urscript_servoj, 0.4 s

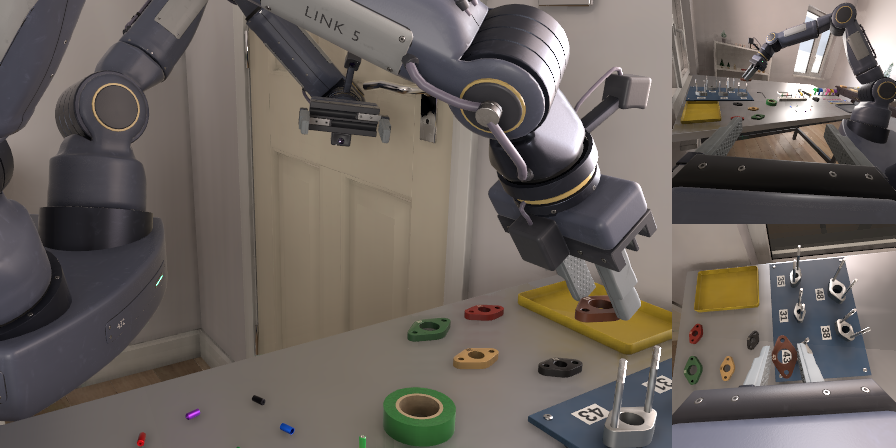R joints 1 40 -15 72 23 44 116, 664 -260 122, 46 33 -82, 58 -81 0, 34. L joints 41 33 9 100 50 90 48, 423 225 173, 9 -99 -7, -99 -10 11, 110. Torso joints 446. Camera 481 -809 344, -7 95 -29, 100 7 0
servoj([0.0185, 0.7032, -0.2636, 1.2497, 0.4061, 0.7649, 2.0181]) # right
rq_move(176) # right
servoj([0.7234, 0.5681, 0.1648, 1.7413, 0.8805, 1.5668, 0.8306]) # left
rq_move(0) # left
set_torso([0.446])

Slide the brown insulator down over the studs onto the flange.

servoj([0.1128, 0.7493, -0.2471, 1.1640, 0.4308, 0.8132, 1.9457]) # right
rq_move(200) # right
